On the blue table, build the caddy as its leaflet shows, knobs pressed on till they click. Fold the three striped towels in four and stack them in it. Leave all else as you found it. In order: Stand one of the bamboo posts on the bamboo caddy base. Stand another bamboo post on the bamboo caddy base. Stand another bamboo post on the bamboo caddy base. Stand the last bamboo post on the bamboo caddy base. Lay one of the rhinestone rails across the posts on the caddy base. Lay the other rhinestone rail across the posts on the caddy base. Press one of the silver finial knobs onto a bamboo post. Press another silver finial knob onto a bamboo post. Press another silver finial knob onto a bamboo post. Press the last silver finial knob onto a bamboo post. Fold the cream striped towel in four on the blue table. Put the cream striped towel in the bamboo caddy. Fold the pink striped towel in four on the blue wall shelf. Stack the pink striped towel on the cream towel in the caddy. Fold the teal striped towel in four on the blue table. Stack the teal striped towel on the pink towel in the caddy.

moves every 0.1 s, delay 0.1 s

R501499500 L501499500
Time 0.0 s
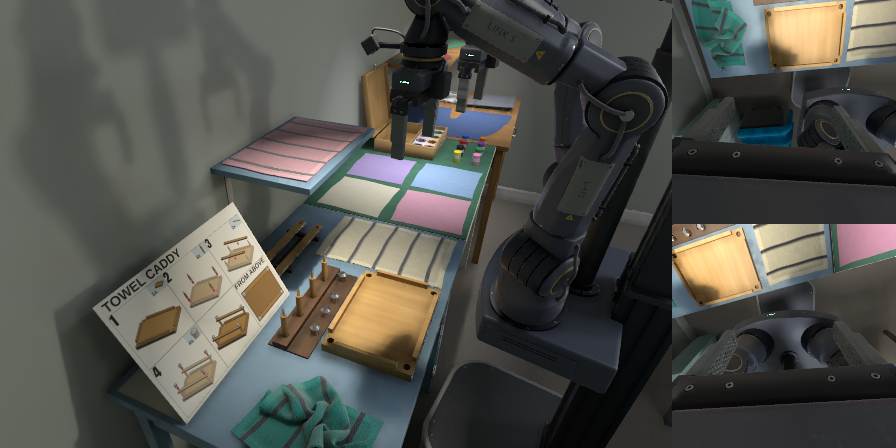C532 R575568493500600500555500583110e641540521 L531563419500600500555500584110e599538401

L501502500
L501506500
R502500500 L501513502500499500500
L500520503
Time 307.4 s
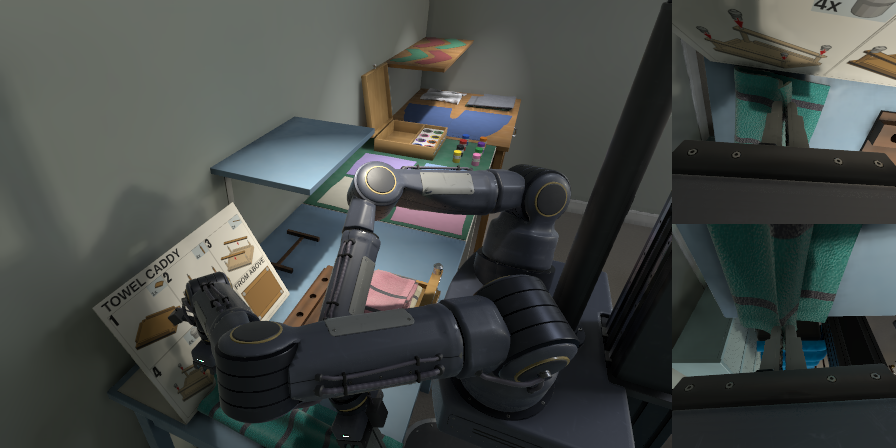C532 R518683353538591482536504593003e517590429 L440683392500600498536502593004e477595331

L502499502
R502499500501500500500
hold
hold
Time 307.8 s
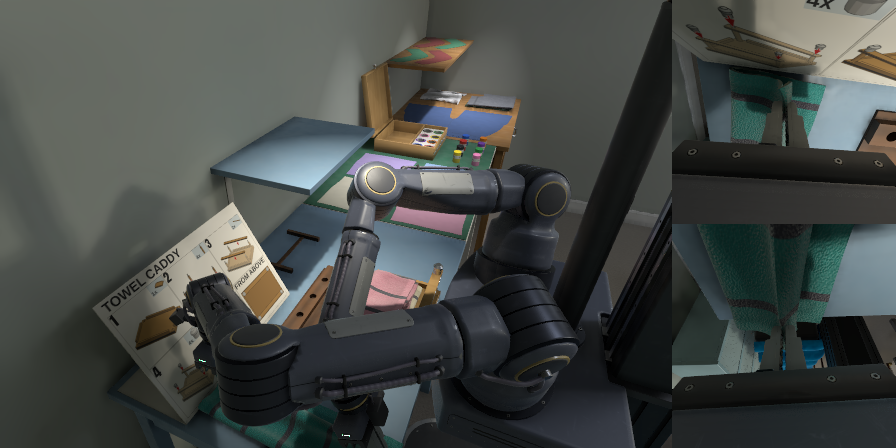C532 R519683354539591483536502593003e517590429 L441683393500600500536500593004e477596330

L501499501
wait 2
R502502502503500499500 L502501502503500499500
R503504504505500498500 L503504504506500498500
R504507505507500496500 L503507505508500497500
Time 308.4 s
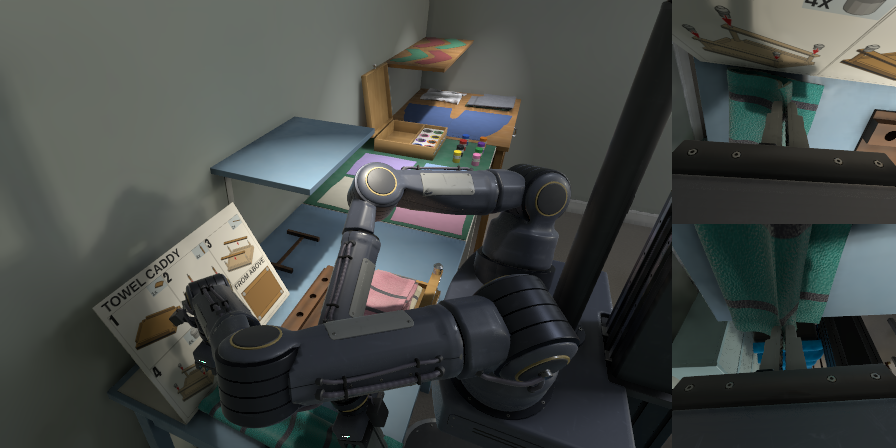C532 R519684355539591485536500593003e517590428 L441684394501600502536497593004e477596330

R505508506508500496500 L503508506508500496500
R504509505507500497500 L503508505507500497500
R502508503504500499500 L503507503
R502508501 L502507501502500500500
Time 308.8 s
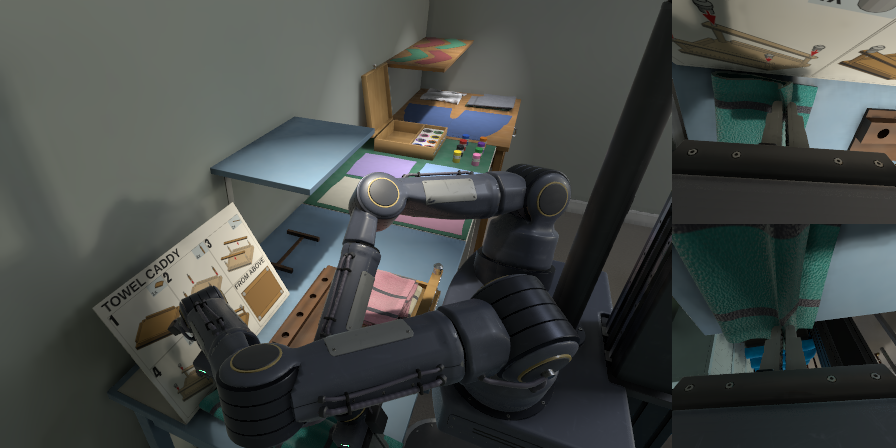C532 R520687356543590494536489593003e518593423 L442688395505599512535487593004e478601327

R501508499 L501507500
R501507499 L500506499
R501504499 L501504499
hold
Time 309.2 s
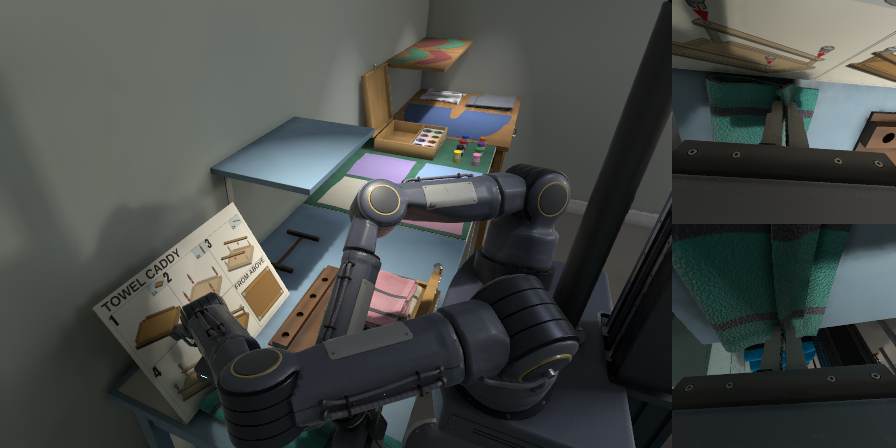C532 R520690356543590494536489593003e518595421 L442691395505599513535486592004e478603327

hold
hold
R502500502498500500510 L501499502498500501510
R503500503496500501517 L502499503496500502516
R503499505495500502500e497498516 L503499505495500502500e498499509
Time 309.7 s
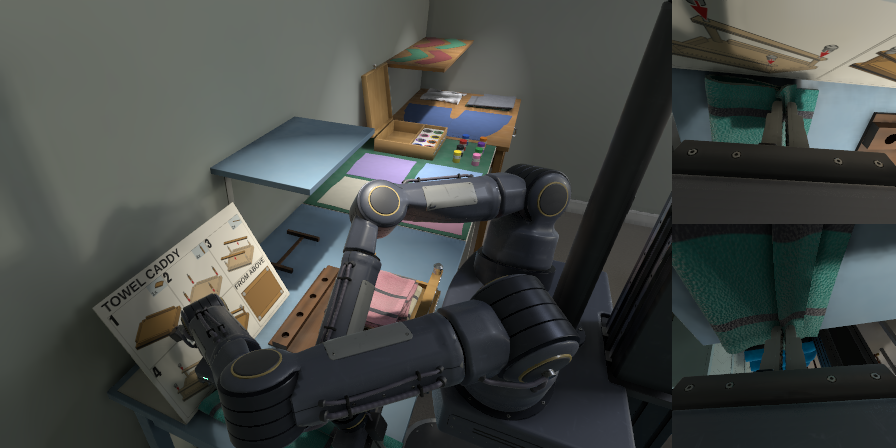C532 R520691356543590493536490593003e518596422 L442691395505599512535487593004e478603328

R504499506495500503528e497498518 L503499506495499502528
R504499506495500502500 L504499506495500502500
R504499507496500502516 L504498506495500502509
R503499507496500502500 L504499506496500502500
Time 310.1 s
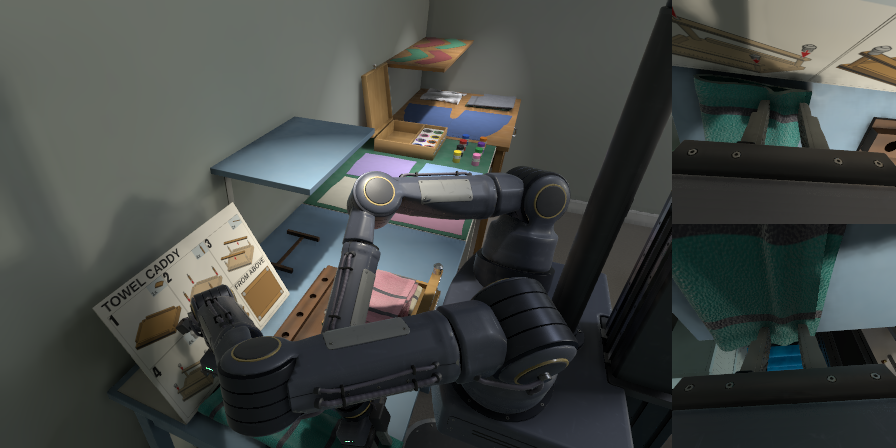C532 R521691358540591487536498593031e517595429 L443691397502600504535495593032e477602332

R503499505497500501503 L504499505497500502500
R503494504 L503494504
R502489503 L502487503500500500504
R501485502 L502485502
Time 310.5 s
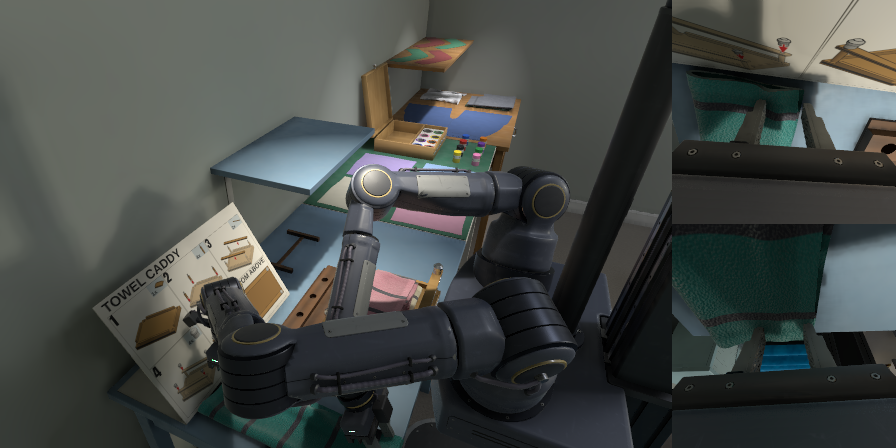C532 R522690360539591483536502593043e516593433 L444690400500600500535500594040e476601336

R502486501 L501486501
R502491500 L501491501
hold
hold
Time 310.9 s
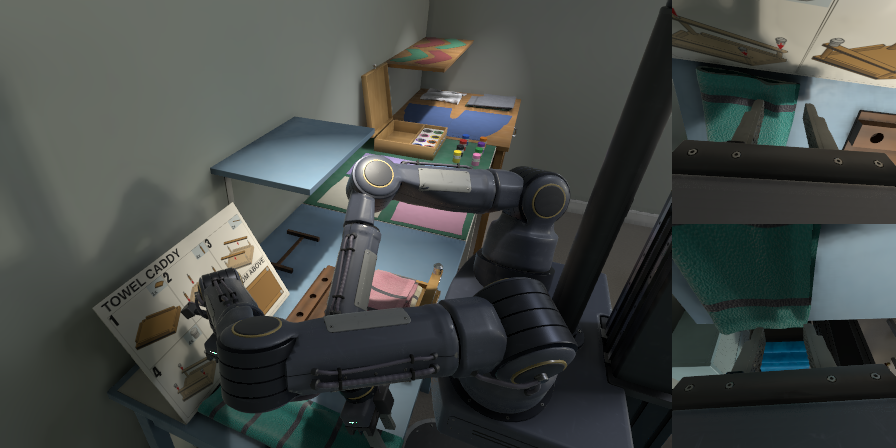C532 R522685361539591483536502593043e517589434 L444685400500600500535500594044e476597335

hold
R501493504500500501500 L502497499500502500500
R501486507 L502494498500504500500
R502477512500501502500 L502490497500507500500
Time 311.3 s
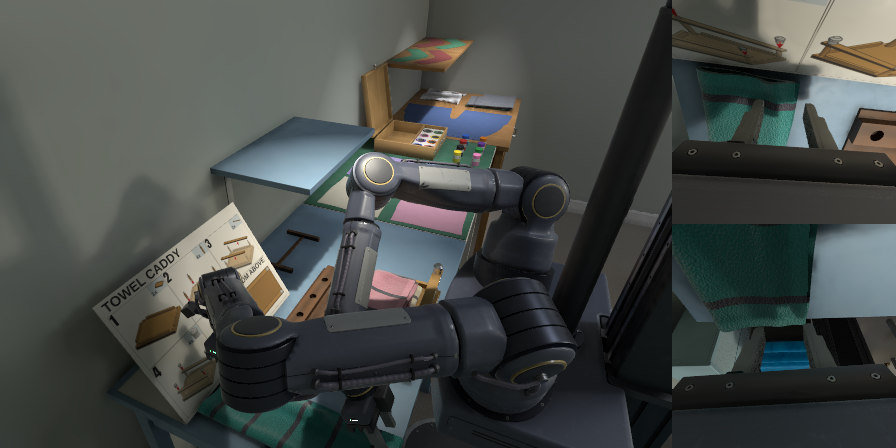C532 R522683362538591483536502593043e517588435 L444684400500600500537500593044e476597335

R502469517500501503500 L503488497500511500503
R502463521500502504500 L504486496500513500500
R503461523500502504500e510468529 L504485495500514500500
R504463525500501503500e512471531 L504486495500515500500
